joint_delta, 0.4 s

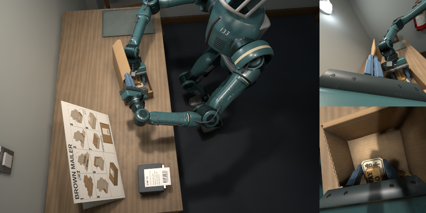R joints 80 17 -88 73 91 -68 147, 540 10 880, 4 35 -94, 100 -5 3, 57. L joints 64 27 -40 60 135 -76 64, 590 88 1113, -2 -100 0, -73 1 -69, 2. Torso joints 372. Base. Camera 647 688 2083, -13 -39 -91, -94 33 0

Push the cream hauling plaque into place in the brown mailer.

R505461491468503506508493 L498500502501502501498499
